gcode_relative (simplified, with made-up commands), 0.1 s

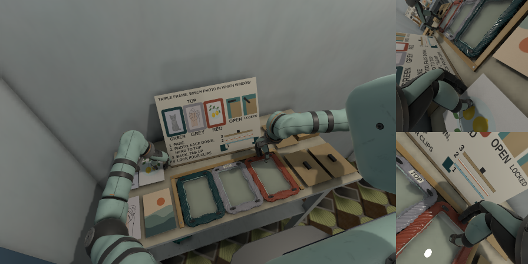R 455 -138 37, -37 1 -93, 93 -1 -37, 35, tips 12 16 104, 17 63 105, 3 63 105. L 552 274 22, 10 22 -97, -3 98 22, 21, tips 12 -22 104, 18 -56 106, 3 -57 105. Base. Camera 82 198 659, 69 -14 -71, -27 -96 -7

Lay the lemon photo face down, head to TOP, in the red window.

T1 G91 G1 X0.0 Y0.0 Z0.0 A0.0 B0.0 C0.0 S34.7
T2 G91 G1 X-0.4 Y2.2 Z0.0 A2.1 B0.2 C0.2 S21.6
T2 M100 (middle) 0.6 0.4 -1.0
